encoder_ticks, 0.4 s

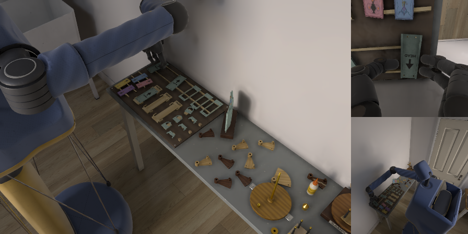R joints 87 -5 -114 74 -67 3 82, 748 221 833, 1 -1 -100, 2 100 -1, 46, tips 0 -35 158, 15 33 160, -15 33 160. Torso joints 798. Base. Camera 58 -1063 2033, 34 56 -75, 82 -57 -5
3042,1989,751,2895,1286,2078,2981,46,0,-35,158,15,33,160,-15,33,160,798,0,0,2048

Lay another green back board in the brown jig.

3037,1989,749,2894,1289,2073,2981,46,0,-35,158,15,33,160,-15,33,160,798,0,0,2048
